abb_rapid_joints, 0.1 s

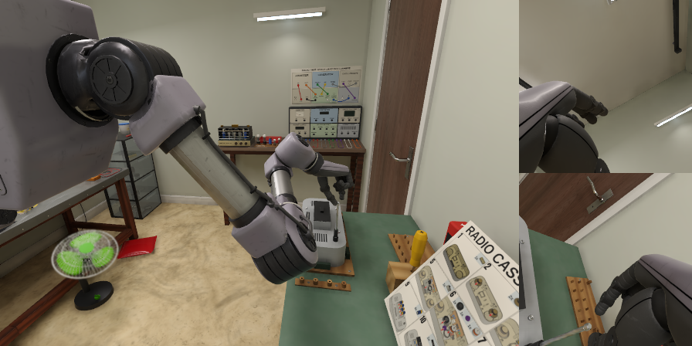R joints -3 36 110 -12 -89 50, 419 -556 234, -10 -33 -94, 66 -73 19, 10, tips 15 29 124, 22 64 126, 5 43 74, -11 40 66, -27 38 60. L joints -52 10 140 10 30 0, 311 269 381, 98 -14 -16, -17 -4 -98, 96, tips 15 12 123, 26 -105 124, 5 -106 125, -16 -106 122, -40 -102 103. Torso joints 587. Base. Camera -313 -463 590, 92 18 -35, 18 -98 -4
T_ROB_R: MoveAbsJ [-2.8,36.2,109.6,-11.6,-89.0,49.6], vmax, fine, tool0;
T_ROB_R: g_MoveTo 9.6;
T_ROB_R: Set_thumb [15.0,29.0,124.5];
T_ROB_R: Set_index [22.0,64.0,125.9];
T_ROB_R: Set_middle [5.0,43.3,73.9];
T_ROB_R: Set_ring [-11.3,40.0,65.9];
T_ROB_R: Set_little [-27.1,37.8,59.7];
T_ROB_L: MoveAbsJ [-52.0,10.0,140.0,10.0,29.9,0.0], vmax, fine, tool0;
T_ROB_L: g_MoveTo 96.0;
T_ROB_L: Set_thumb [15.0,12.0,123.1];
T_ROB_L: Set_index [25.9,-105.5,124.4];
T_ROB_L: Set_middle [5.0,-106.2,125.3];
T_ROB_L: Set_ring [-16.1,-106.4,121.7];
T_ROB_L: Set_little [-39.7,-102.0,103.2];
Set_torso [587.0];
Set_base [0.0,0.0,0.0];

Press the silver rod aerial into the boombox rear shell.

T_ROB_R: MoveAbsJ [-2.7,36.4,109.9,-11.3,-89.4,49.6], vmax, fine, tool0;
T_ROB_R: g_MoveTo 10.1;
T_ROB_R: Set_thumb [15.5,28.7,124.5];
T_ROB_R: Set_index [22.3,64.0,125.9];
T_ROB_R: Set_middle [5.0,43.7,73.7];
T_ROB_R: Set_ring [-11.5,40.6,65.8];
T_ROB_R: Set_little [-27.1,37.8,59.8];
T_ROB_L: Set_index [25.9,-105.4,124.4];
Set_base [0.1,0.1,0.0];
